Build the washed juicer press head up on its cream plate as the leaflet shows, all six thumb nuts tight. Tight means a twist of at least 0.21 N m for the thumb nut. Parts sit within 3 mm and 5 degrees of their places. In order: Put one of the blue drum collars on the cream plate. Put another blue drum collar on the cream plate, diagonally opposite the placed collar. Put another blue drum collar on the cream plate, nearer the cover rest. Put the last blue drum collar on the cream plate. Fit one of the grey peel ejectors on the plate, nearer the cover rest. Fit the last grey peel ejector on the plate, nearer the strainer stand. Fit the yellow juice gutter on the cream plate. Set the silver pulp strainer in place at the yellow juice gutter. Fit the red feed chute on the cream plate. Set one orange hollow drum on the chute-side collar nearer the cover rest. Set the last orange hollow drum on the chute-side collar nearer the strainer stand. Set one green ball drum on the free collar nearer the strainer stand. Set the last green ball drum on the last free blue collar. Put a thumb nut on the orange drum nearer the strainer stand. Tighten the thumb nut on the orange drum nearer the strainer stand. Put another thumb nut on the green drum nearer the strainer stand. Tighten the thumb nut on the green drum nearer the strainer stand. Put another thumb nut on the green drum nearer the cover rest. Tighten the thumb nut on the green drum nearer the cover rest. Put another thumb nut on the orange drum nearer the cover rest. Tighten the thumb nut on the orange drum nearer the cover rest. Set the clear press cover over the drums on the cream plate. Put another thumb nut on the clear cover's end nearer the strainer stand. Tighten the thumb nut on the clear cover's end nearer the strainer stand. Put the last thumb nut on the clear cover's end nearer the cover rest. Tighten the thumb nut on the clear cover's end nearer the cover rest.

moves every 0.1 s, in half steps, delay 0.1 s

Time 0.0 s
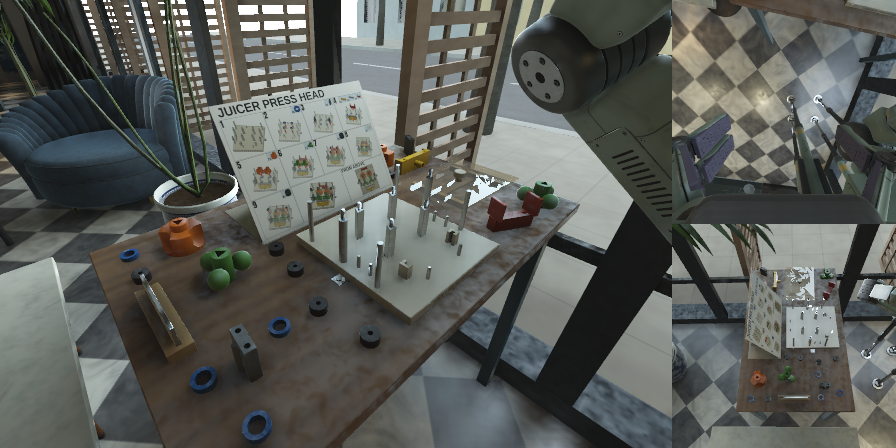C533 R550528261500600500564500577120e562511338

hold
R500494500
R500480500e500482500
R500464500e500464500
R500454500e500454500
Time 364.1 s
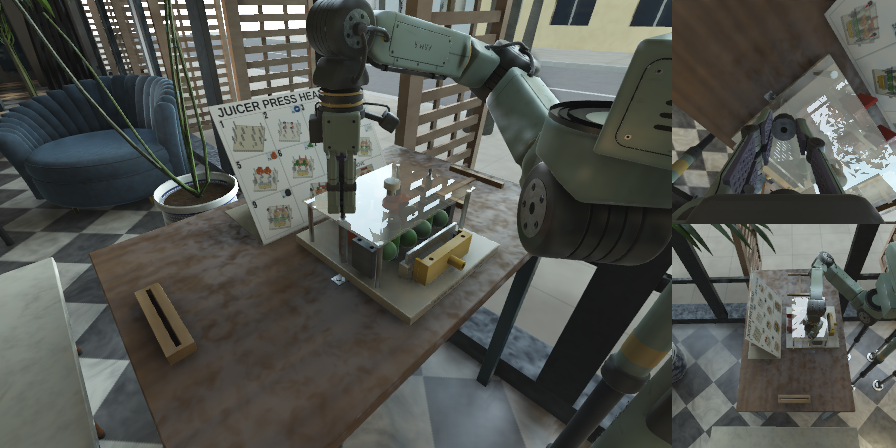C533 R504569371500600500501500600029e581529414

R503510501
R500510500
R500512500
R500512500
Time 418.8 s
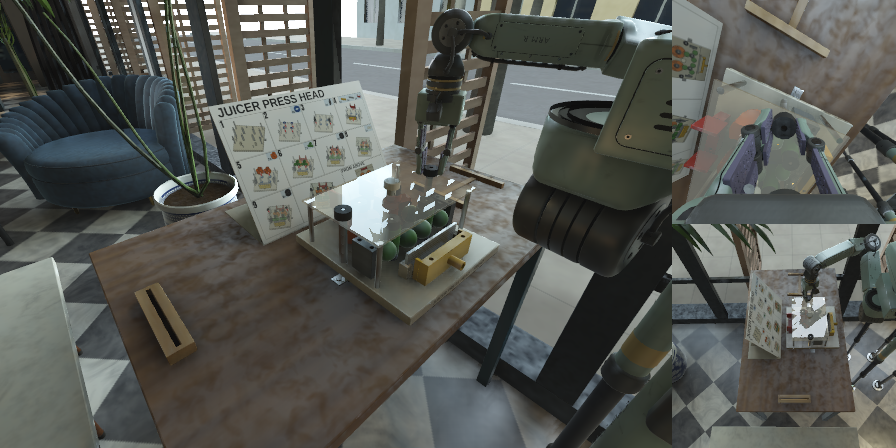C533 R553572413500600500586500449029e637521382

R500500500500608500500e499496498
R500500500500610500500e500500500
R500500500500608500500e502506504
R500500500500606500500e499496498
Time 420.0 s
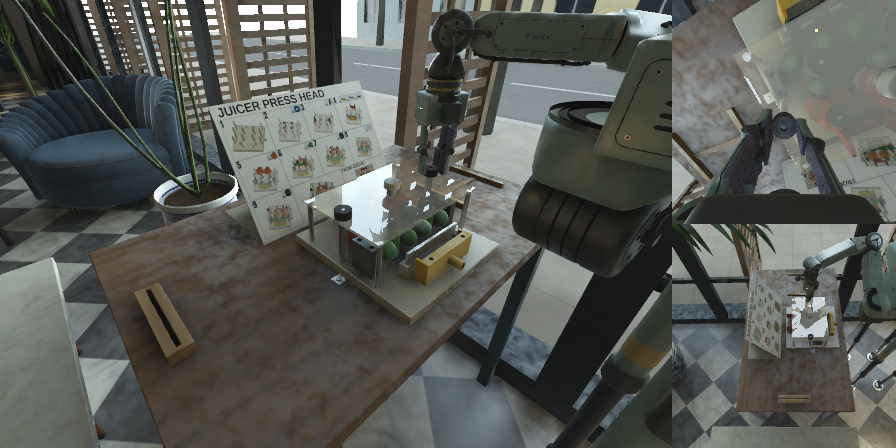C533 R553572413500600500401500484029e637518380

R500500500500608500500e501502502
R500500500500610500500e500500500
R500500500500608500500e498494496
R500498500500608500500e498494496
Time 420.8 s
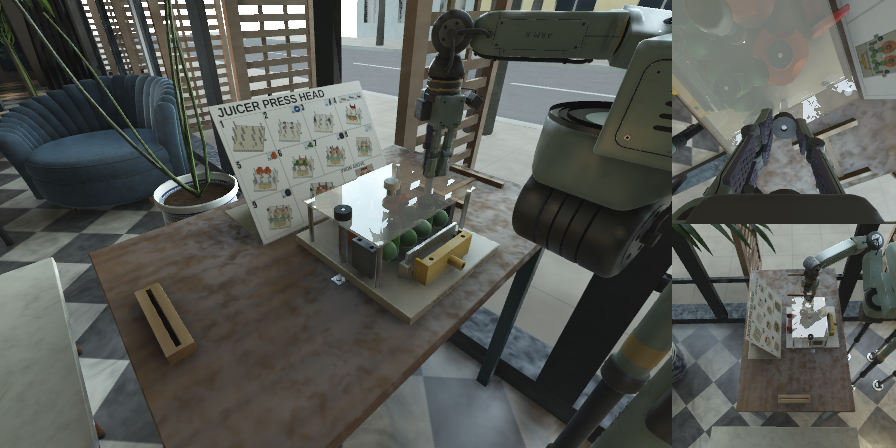C533 R553572413500600500488500599029e637517379

R500498500500538500500e502516508
hold
hold
R500498500500500500500
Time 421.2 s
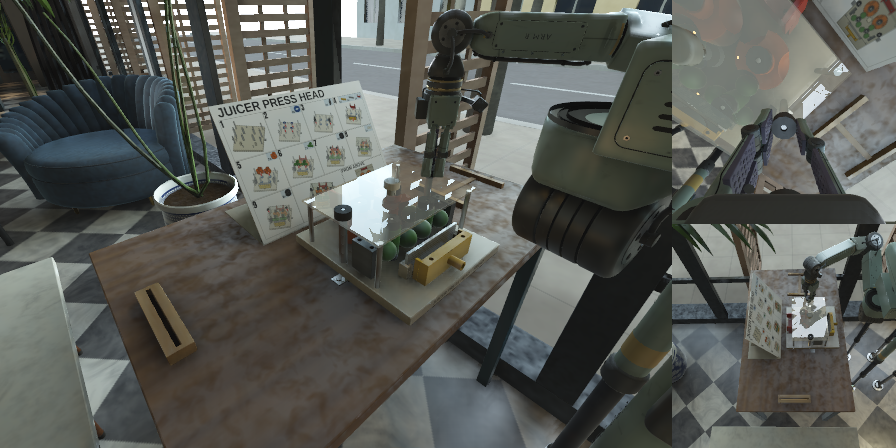C533 R553572413500600500512500599029e637518380

hold
R500498500500500500510
hold
hold
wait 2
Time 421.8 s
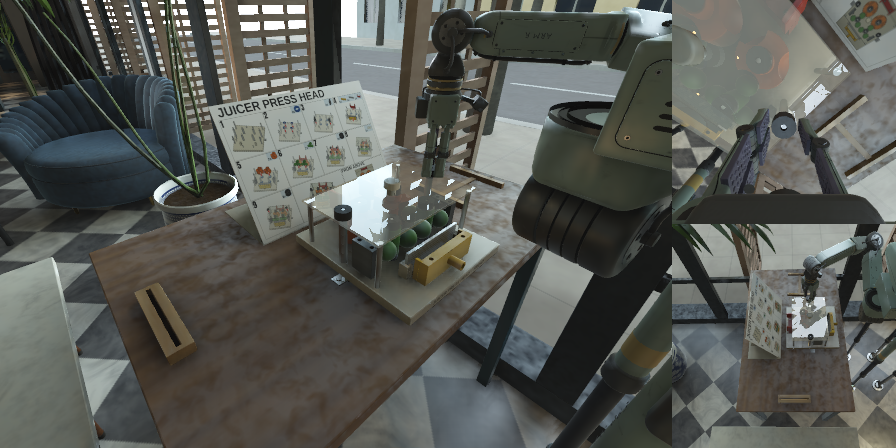C533 R553572413500600500512500599039e637518380

hold
R500500500500492500500
R500500500500476500500
R500500500500448500500
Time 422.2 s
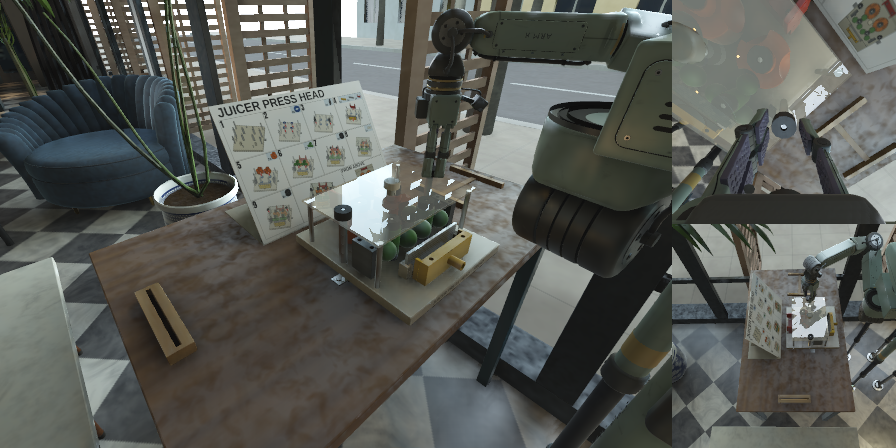C533 R553572413500600500507500600039e637518380

R500500500500418500500
R500502500500400500500e501554526
R500502500500392500500e498526514
R500500500500390500500
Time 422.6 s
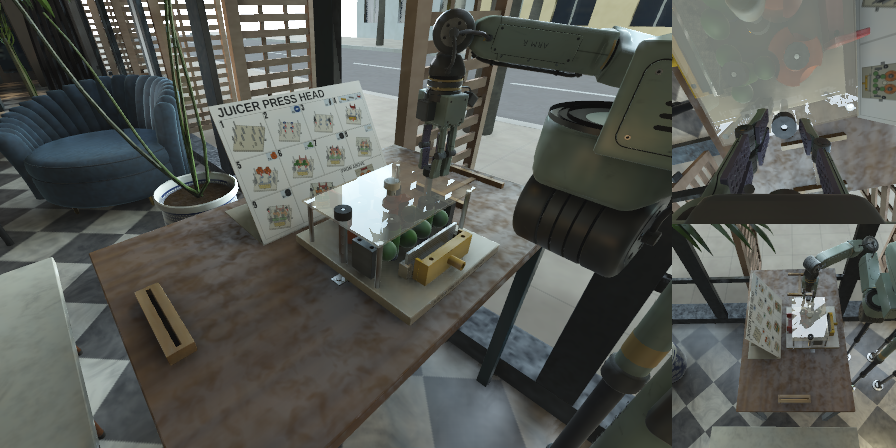C533 R553572413499600500446500584039e638526383

R499500498500392500500e500500500
R500500500500390500500e498498501
R500500500502390499500e500490496
R500500500500392500500e499504503
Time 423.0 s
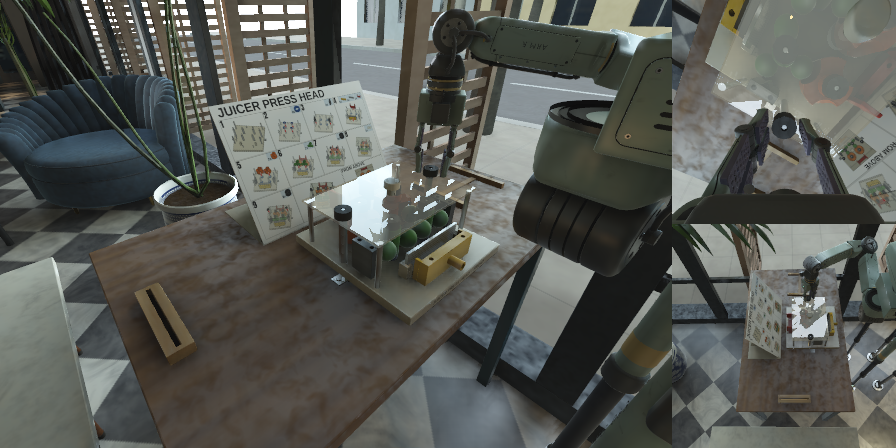C533 R553572413500600500402500519039e638527384

R500500500499390498500e497500503
R500500500500390500500e499504503
R500500500500390500500e500500500
R500500500500390500500e501496497
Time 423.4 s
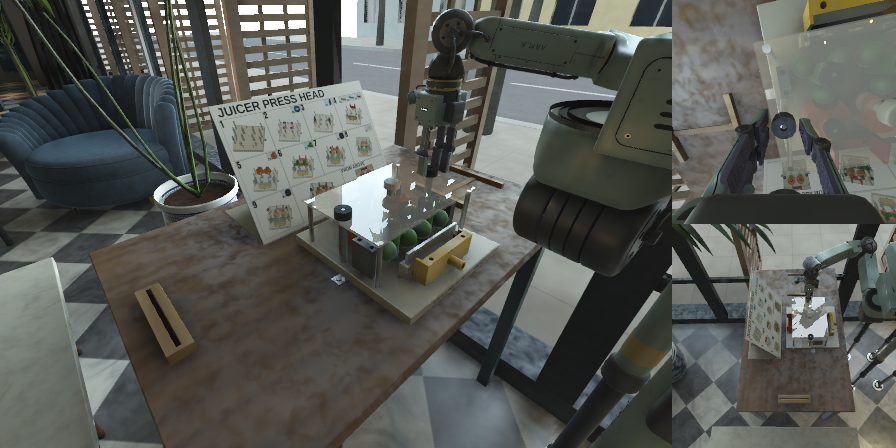C533 R553572413500600500420500440039e637527385

R500500500500390500500e501496497
R500500500500392500500e500502500
R500500500500392500500e501504502
R500500500500392500500e501494497
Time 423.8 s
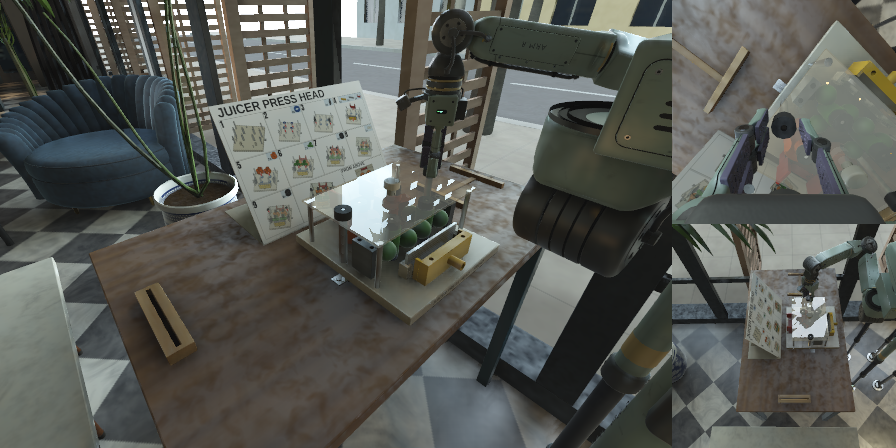C533 R553572413500600500489500401039e637527384

R500500500500390500500e500500500
R500500500500392500500e500500500
R500500500500392500500e498502501
R502500499500392500500e498492496
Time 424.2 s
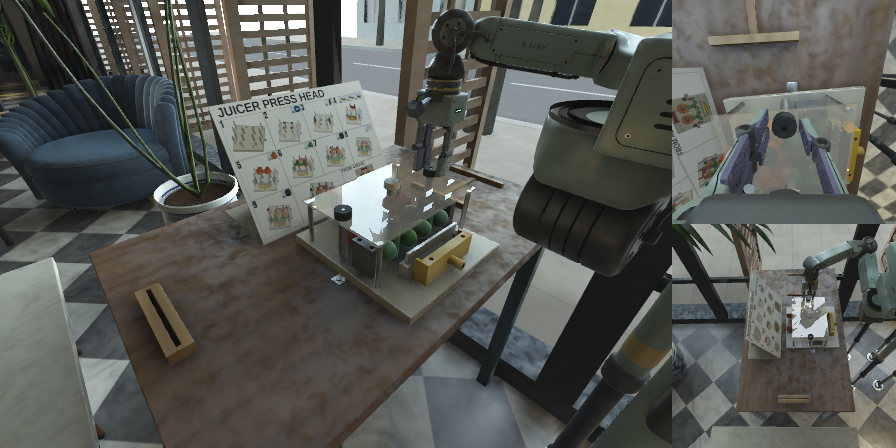C533 R553572413500600500565500424039e637527384

R500500500500390500500e499504503
R500500500500406500500e499494498
R500502500500434500500
R500500500500464500500e498500501
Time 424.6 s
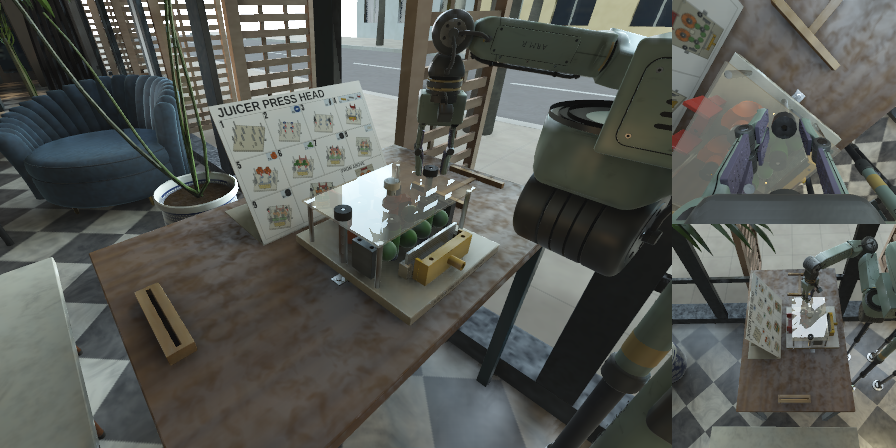C533 R553572413500600500599500488039e638527384

hold
hold
hold
R500500500500500500481
hold
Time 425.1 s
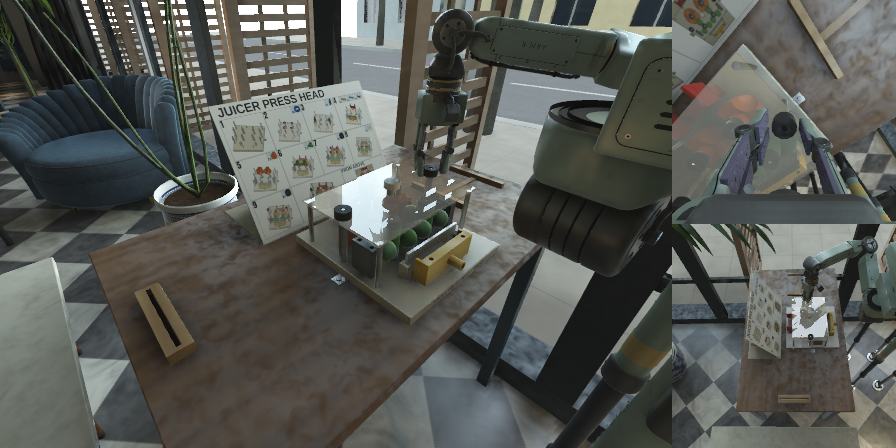C533 R553572413500600500600500498039e637527384

hold
hold
hold
hold
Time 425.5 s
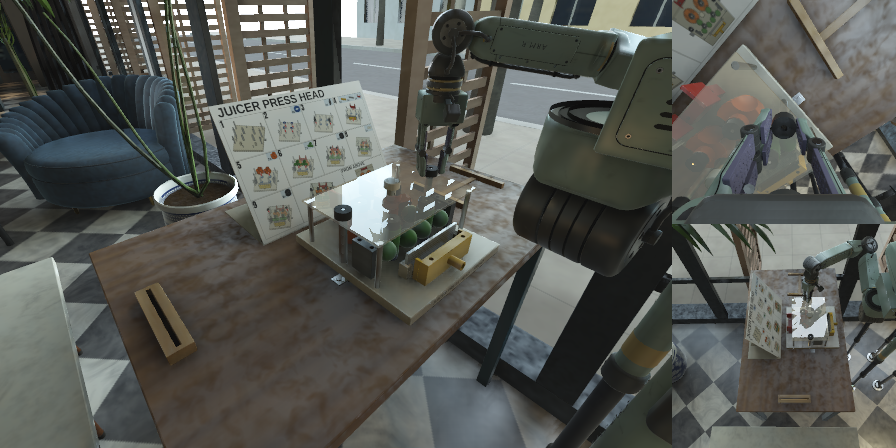C533 R553572413500600500600500499030e638527384

hold
hold
R500500500500508500500
R500500500500524500500
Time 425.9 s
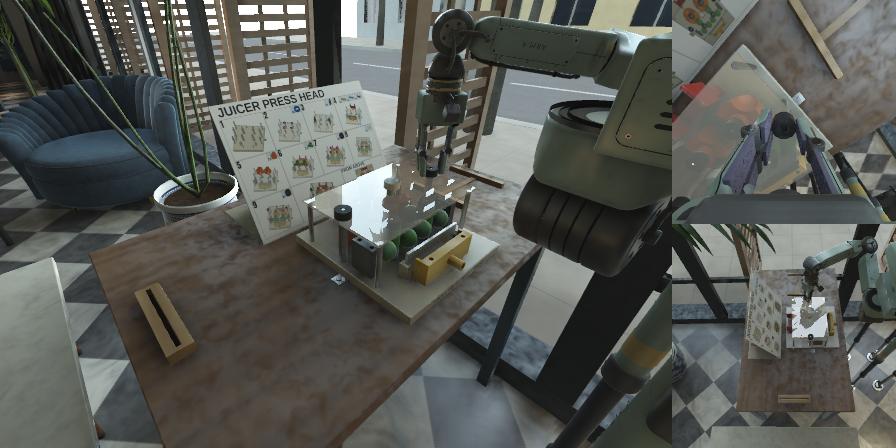C533 R553572413500600500600500498029e638527384

R500500500500552500500
R500500500500582500500
R500500500500600500500
R500500500500608500500e498470486
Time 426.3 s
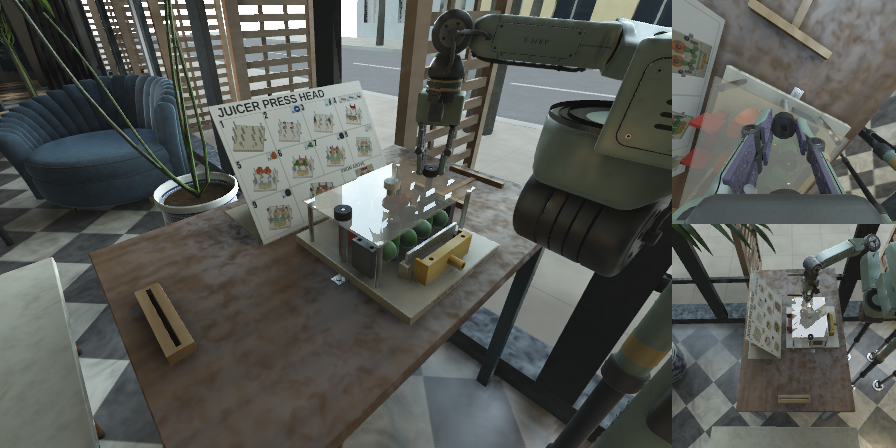C533 R553572413500600500588500453029e637522382

R500500500500610500500e497484493
R500500500500610500500e498500501
R500500500500610500500e499504503
R500500500500608500500e500500500
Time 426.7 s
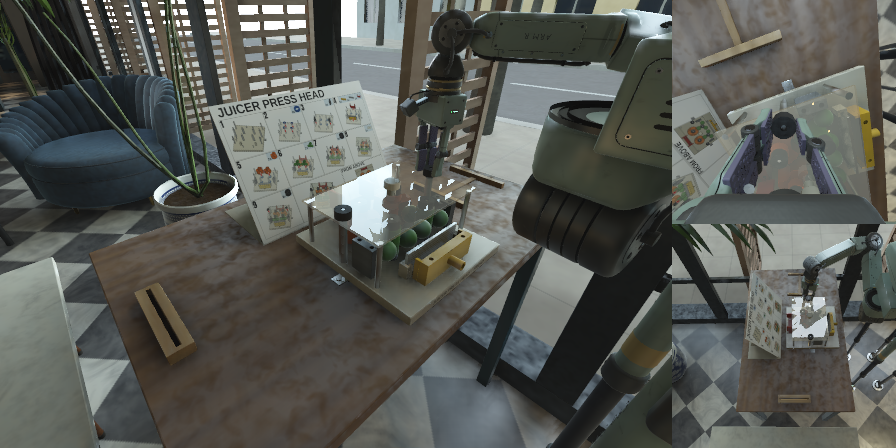C533 R553572413500600500526500403029e637518380

R500500500500608500500e499504503
R500500500500610500500e498500501
R500500500500610500500e500502500
R500500500500610500500e498490496
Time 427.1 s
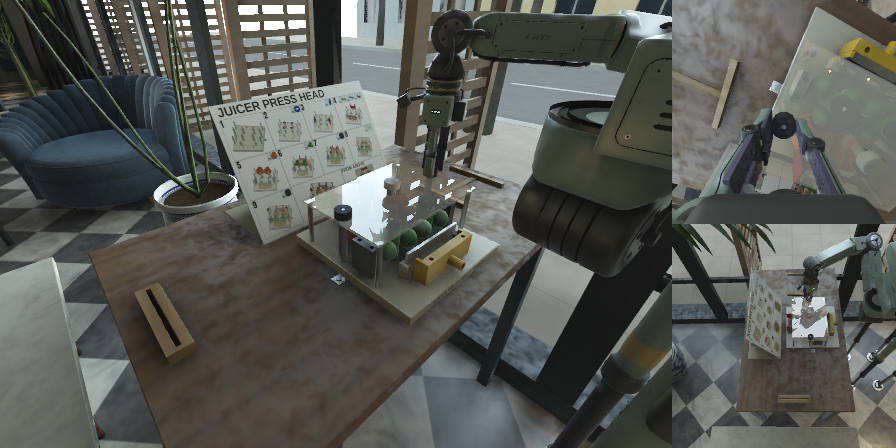C533 R553572413500600500447500415029e637519380

R500500500500608500500e499496498
R502500499500606500500e500500500
R502500499500610500500e500502500
R502500499500610500500e501504502
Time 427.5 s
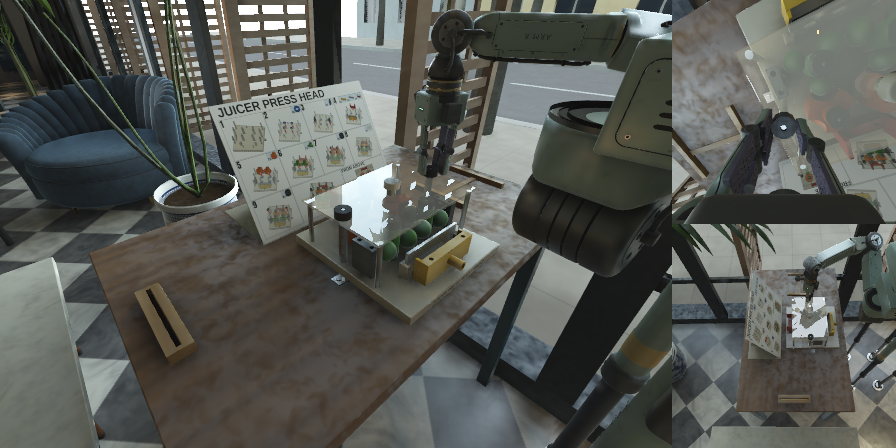C533 R553572413500600500402500481029e637518380

R500500500500608500500e500500500
R500500500500610500500e499502503
R500500500500610500500e501504502
R500500500500608500500e500500500
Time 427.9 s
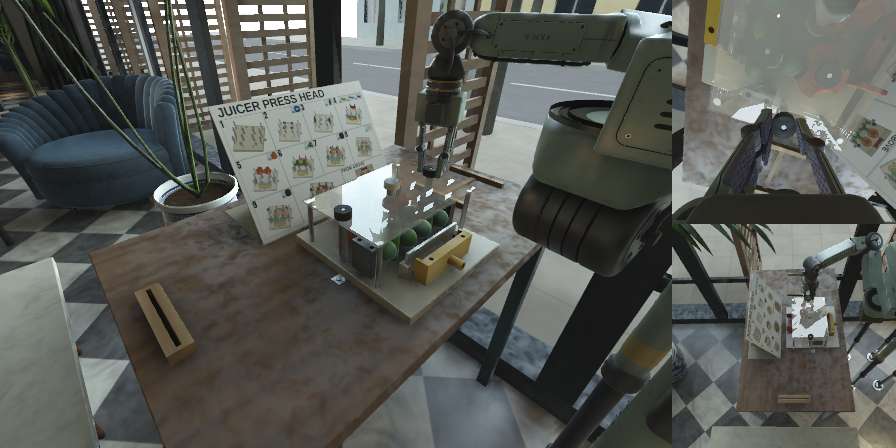C533 R553572413500600500419500558029e637518380

R500500500500610500500e498482490
R500500500500608500500e499488494
R500500500500592500500e500490496
R499500498500564500500e500492496
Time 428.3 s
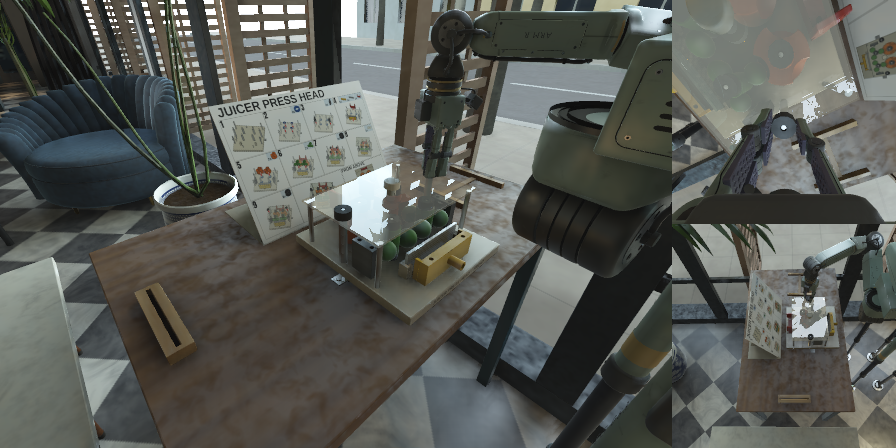C533 R553572413500600500486500599029e637517379

R499498498500538500500e500502500
hold
hold
hold
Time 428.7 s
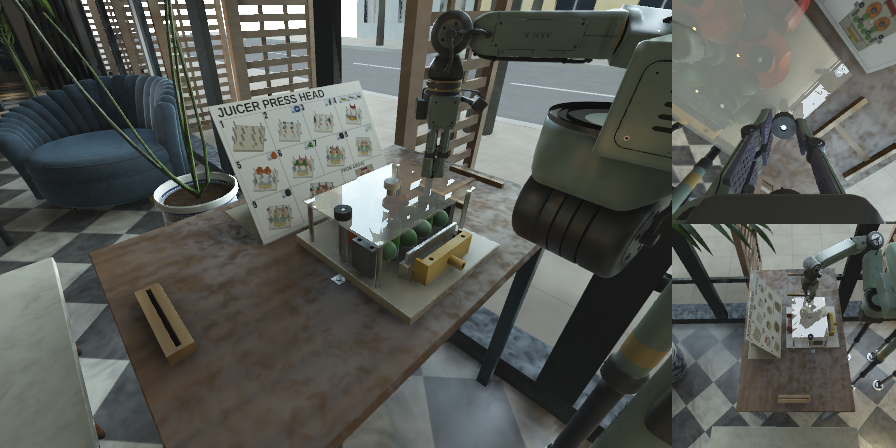C533 R553572413500600500510500600029e637516379

R500498500500500500510
hold
R500500500
hold
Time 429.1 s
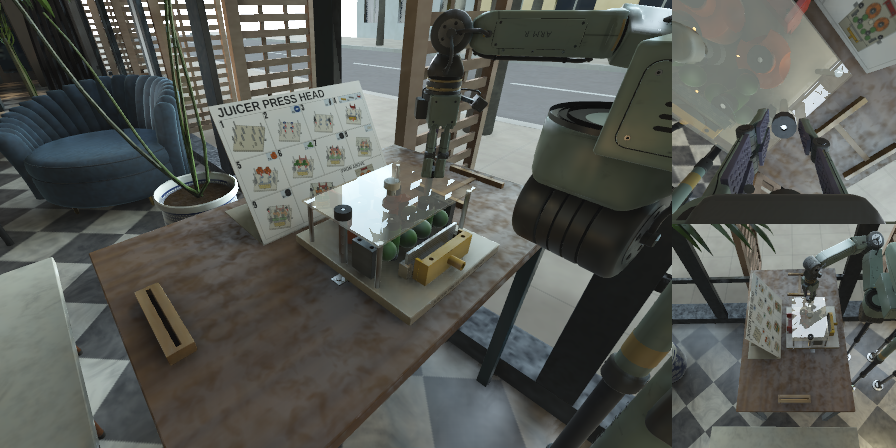C533 R553572413500600500510500600039e637516379

R500500500500492500500
R500500500500476500500
R500500500500450500500
R500500500500418500500
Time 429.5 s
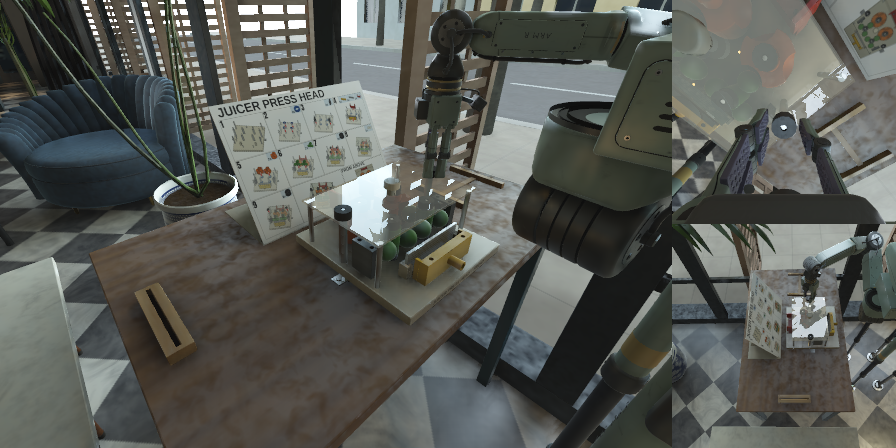C533 R553572413500600500497500600039e637517380

R500500500500400500500
R500500500500394500500e501556526
R500500500500394500500e501528513
R500502500500396500500e499504503
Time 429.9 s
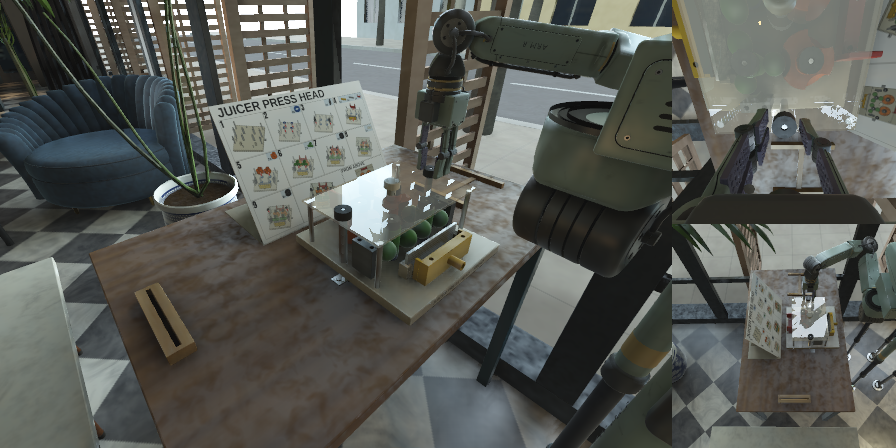C533 R553572413499600500430499572039e638527384

R499500498499394498500e499490498
R500500500500394500500e499506503
R500500500500394500500e500500500
R500500500500394500500e499504503
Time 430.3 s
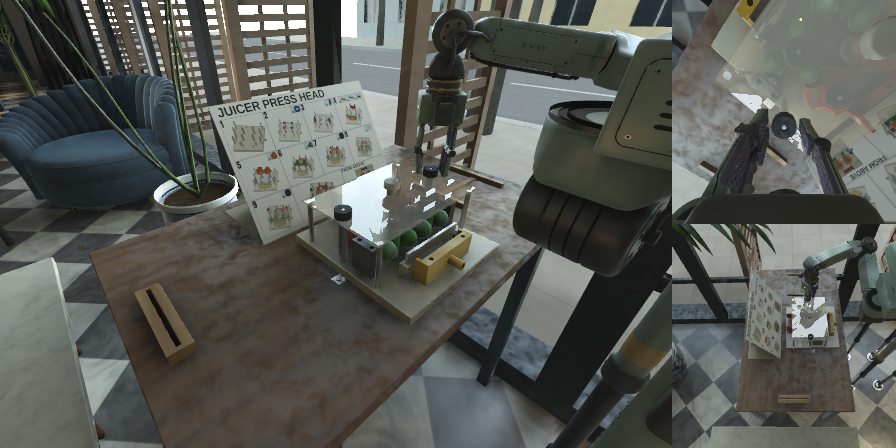C533 R553572413500600500400500500039e638528384

R500500500500394500500e499496498
R500500500500392500500e497506503
R500500500500392500500e500500500
R500500500500394500500e499494498
